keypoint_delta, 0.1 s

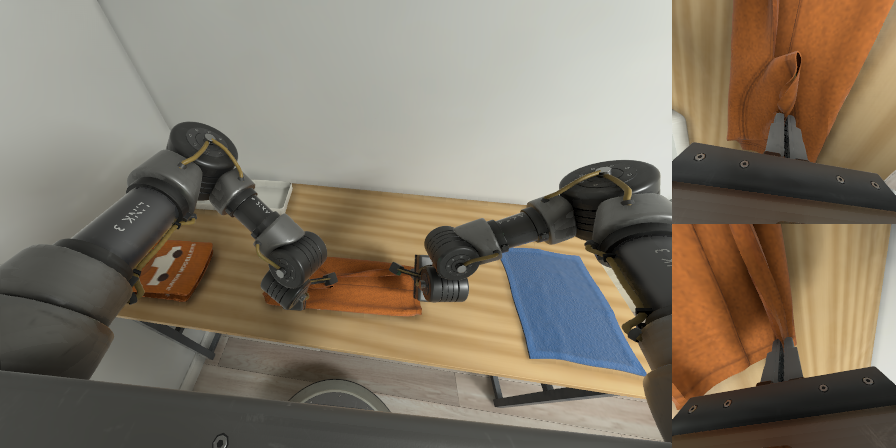R 229 627 337, 5 83 56, 7 -56 83, 3. L -91 625 299, 3 91 42, -8 42 -90, 3. Base. Head 5 50. Camera 656, 0 77 64, 100 0 0

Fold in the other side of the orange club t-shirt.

R500499501500498503500504495 L500500500499499504499503496 B500500500 E500500
